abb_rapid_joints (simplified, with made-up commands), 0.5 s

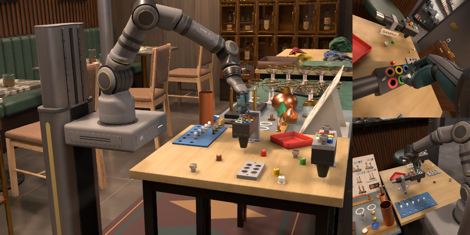R joints 15 27 43 104 -62 66 112, 503 67 131, 0 0 -100, 57 -82 0, 6, tips 12 29 104, 20 48 105, 5 48 105. Torso joints 519. Base. Camera 857 -1341 488, -38 89 -25, 92 38 -3
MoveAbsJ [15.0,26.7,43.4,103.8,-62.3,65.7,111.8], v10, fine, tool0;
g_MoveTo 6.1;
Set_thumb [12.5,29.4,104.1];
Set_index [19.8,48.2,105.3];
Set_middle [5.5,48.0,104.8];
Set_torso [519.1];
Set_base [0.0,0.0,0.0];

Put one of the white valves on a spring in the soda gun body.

MoveAbsJ [14.1,28.1,42.3,104.7,-64.0,64.6,114.0], v30, fine, tool0;
g_MoveTo 0.0;
Set_thumb [13.1,32.4,103.6];
Set_index [19.2,46.0,104.5];
Set_middle [5.4,47.0,104.7];
